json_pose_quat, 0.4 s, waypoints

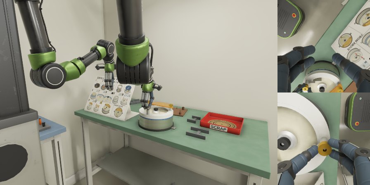R 580 46 138, -3 0 -100, -100 -6 3, 16, tips 0 -17 146, 12 16 147, -12 16 147. L 511 274 243, 0 0 -100, 86 52 0, 30, tips 0 24 146, 12 -23 147, -12 -23 147. Base. Camera -186 -455 409, 79 58 -20, 59 -80 -1
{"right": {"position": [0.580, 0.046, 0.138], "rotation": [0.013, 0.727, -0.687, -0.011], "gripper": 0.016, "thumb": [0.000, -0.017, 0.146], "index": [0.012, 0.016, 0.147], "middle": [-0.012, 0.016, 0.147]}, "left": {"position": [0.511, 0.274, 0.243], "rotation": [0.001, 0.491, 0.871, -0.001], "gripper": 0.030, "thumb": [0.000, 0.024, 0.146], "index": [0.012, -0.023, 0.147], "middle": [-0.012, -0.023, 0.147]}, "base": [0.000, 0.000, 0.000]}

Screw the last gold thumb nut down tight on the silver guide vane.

{"right": {"position": [0.579, 0.045, 0.137], "rotation": [0.008, 0.379, -0.925, -0.019], "gripper": 0.001, "thumb": [0.000, -0.004, 0.141], "index": [0.012, 0.008, 0.144], "middle": [-0.012, 0.008, 0.144]}, "left": {"rotation": [0.003, 0.491, 0.871, -0.002], "gripper": 0.031, "index": [0.012, -0.024, 0.147], "middle": [-0.012, -0.024, 0.147]}}
